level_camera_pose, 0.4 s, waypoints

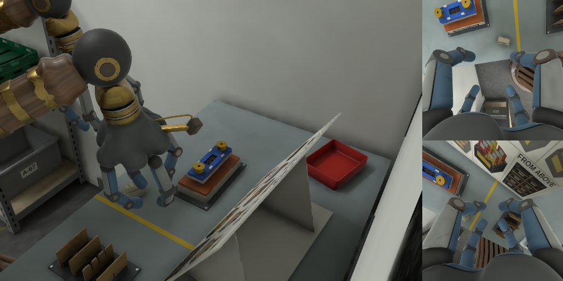R -101 521 539, 17 98 7, -72 17 -67, 46, tips 0 -33 179, 33 0 179, 0 32 179, -32 0 179. L -226 511 769, 30 95 -5, 1 -6 -100, 108, tips 0 64 179, 64 0 179, 0 -64 179, -64 0 179. Base. Camera 1485, 1 60 80, 100 -2 0
R475630385517598507428517433046t500500500i500500500m500500500r500500500 L444628442530595495501494400108t500500500i500500500m500500500r500500500 B500500500

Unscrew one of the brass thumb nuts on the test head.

R475631385517598508429518432046 B574579484
